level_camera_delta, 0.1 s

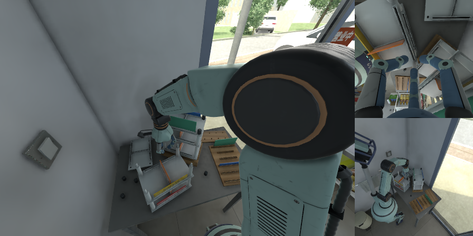R -65 490 351, 1 100 0, 30 0 95, 29, tips 0 -22 146, 20 11 147, -19 11 147. Base. Camera 747, 0 65 76, 100 0 0

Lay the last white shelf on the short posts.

R460529520501485501499t500500500i500500500m501500500 B500500500
